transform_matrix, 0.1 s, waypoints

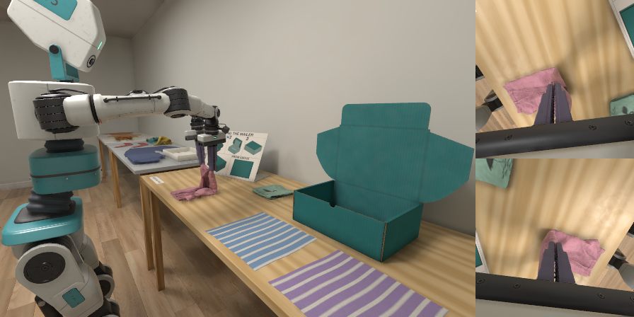R 594 -42 134, 5 10 -99, -98 -19 -6, 3. L 593 78 142, 5 -10 -99, 99 -15 6, 4. Base. Camera 101 -1043 405, 52 83 -20, 84 -54 0
right matrix: 0.195 -0.980 0.046 0.594 -0.977 -0.189 0.100 -0.042 -0.090 -0.064 -0.994 0.134; gripper: 0.003
left matrix: 0.153 0.987 0.049 0.593 0.984 -0.147 -0.104 0.078 -0.095 0.064 -0.993 0.142; gripper: 0.004
base: 0.000 0.000 0.000

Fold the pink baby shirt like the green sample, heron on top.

right matrix: 0.194 -0.980 0.041 0.576 -0.977 -0.190 0.098 -0.042 -0.088 -0.059 -0.994 0.124; gripper: 0.000
left matrix: 0.153 0.987 0.049 0.575 0.984 -0.147 -0.104 0.077 -0.095 0.064 -0.993 0.127; gripper: 0.006
